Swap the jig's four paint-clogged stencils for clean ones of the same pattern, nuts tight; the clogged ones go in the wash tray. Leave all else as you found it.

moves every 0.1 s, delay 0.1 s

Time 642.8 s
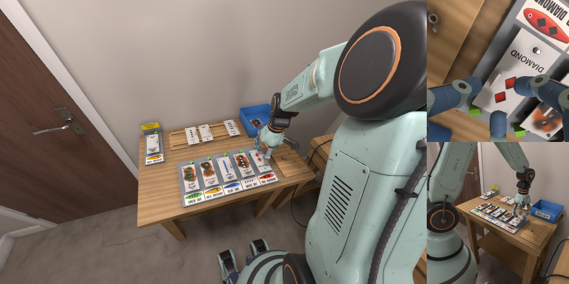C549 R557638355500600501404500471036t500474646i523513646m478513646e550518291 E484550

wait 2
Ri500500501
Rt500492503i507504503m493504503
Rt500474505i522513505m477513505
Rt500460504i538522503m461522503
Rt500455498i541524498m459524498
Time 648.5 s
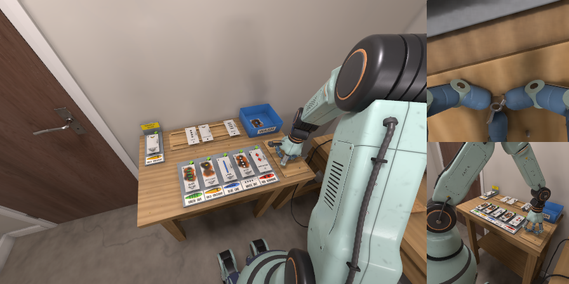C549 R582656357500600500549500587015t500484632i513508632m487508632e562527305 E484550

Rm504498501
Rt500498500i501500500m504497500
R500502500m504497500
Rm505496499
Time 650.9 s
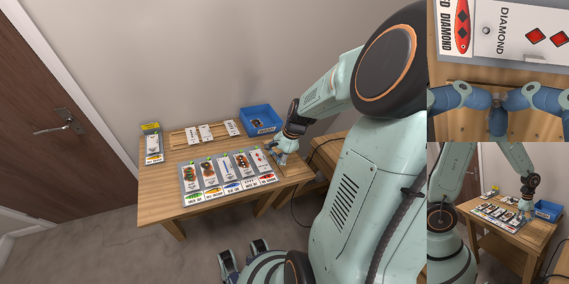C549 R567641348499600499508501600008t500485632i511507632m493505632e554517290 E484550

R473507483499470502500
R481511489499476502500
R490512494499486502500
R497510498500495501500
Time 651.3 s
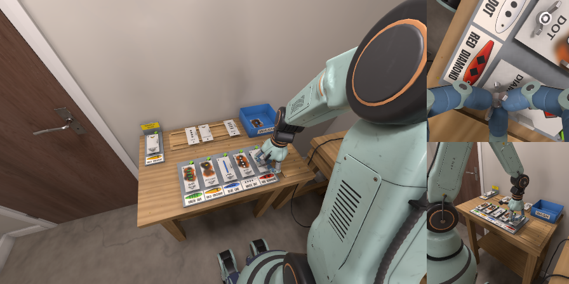C549 R556644341497600498468501595007t500485632i511506632m493505632e550515287 E484550

hold
Rt500503498i497496497m501500500
R501500500
hold
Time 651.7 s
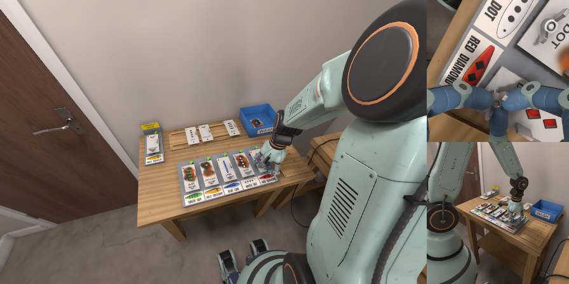C549 R556646341496600498466501594008t500485632i511506632m493505632e550516289 E484550

Ri498497498m499500500
R500502501t500502499
R500503501
R500504501i497497498
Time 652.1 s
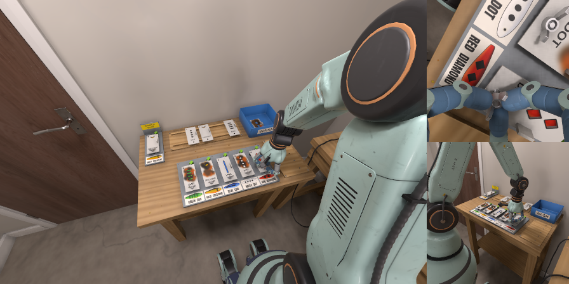C549 R556647341496600498466501594008t500485632i511506632m492505632e550516289 E484550

R500503500500501500500
R500503500500508500500
R501503500500515500500
R501503500500518500500
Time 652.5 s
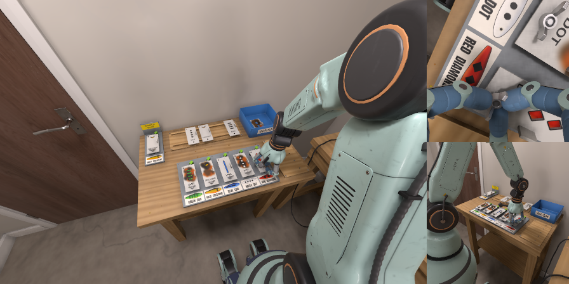C549 R556648342496600498474501597008t500485632i511506632m492505632e550517290 E484550

R501503499500518500500
R500502499500518500500
R500501500500518500500
R500500500500518500500
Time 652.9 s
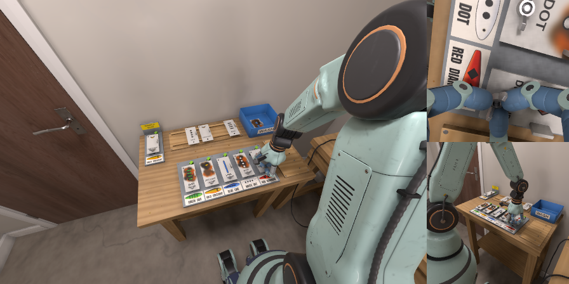C549 R556649341496600499501501600008t500486632i510506632m492506632e550517291 E484550

R500500500500519500500
R500500500500519500500
R501500499500517500500
R500500500500510500500
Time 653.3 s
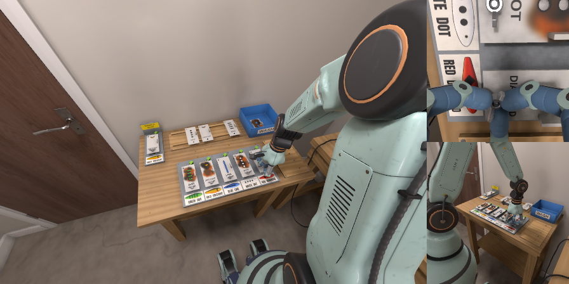C549 R557649341496600500529501596008t500485632i511505632m492506632e550517290 E484550

R500500500
R500500500500501500500i498499498m500497499
hold
hold
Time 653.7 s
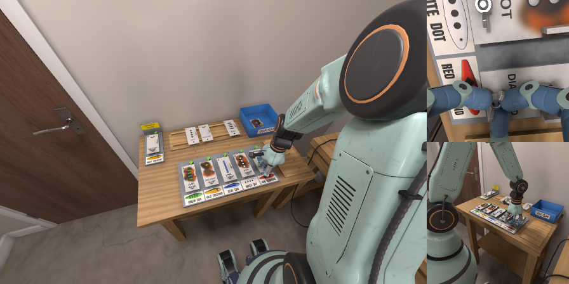C549 R557649341496600500535501594008t500485632i510505632m492506632e551517290 E484550

R500499500i498499499m500498500
R500498500t500501500i499500500m500499500
R500492500500500499500t500499500i501500500m499501500
R500485500500500498500t500497500i503501500m497502500
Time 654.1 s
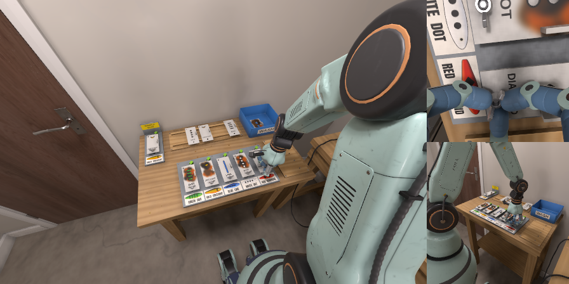C549 R557649341496600500535501594009t500485633i510506632m492506633e550517290 E484550

R500480500500500498500t500494500i505503500m495503500
R500480500500500498500t500489500i511507500m487507499
R500484500t500492500m488506500
R500489500499500499500m491504500
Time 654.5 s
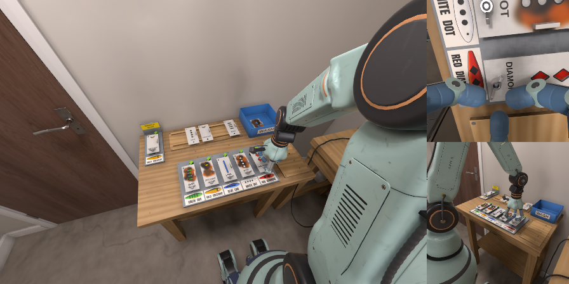C549 R557640341499600500535500594024t500477633i517509632m484510632e549514284 E484550

R500494500i504502501
R500498500500500499500
R500500500
hold
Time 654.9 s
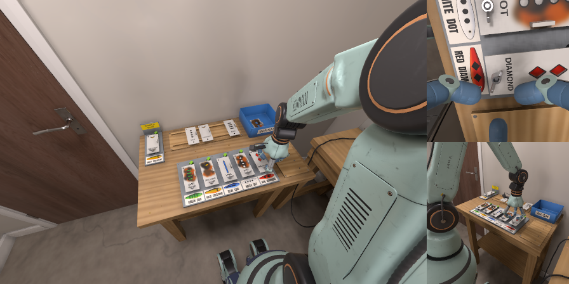C549 R557638341500600500535500594035t500475633i522512633m478513633e549513282 E484550

Rt500499500i500501500
Rt500493506i506504506m494503506
Rt500480512i521512514m479512514
Rt500459515i533519515m466519515
Rt500457509i539522509m461522509
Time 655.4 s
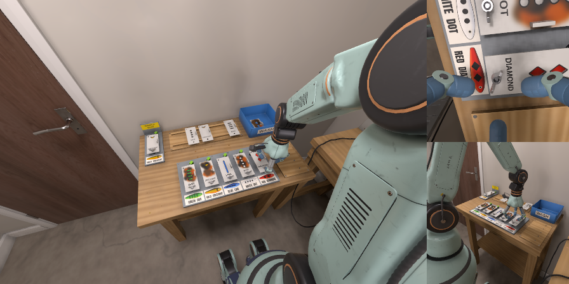C549 R557638341500600500535500594060t500462642i533519643m467519643e549513282 E484550

Rt500463502
Ri519511498m481511498
hold
Rt500497499
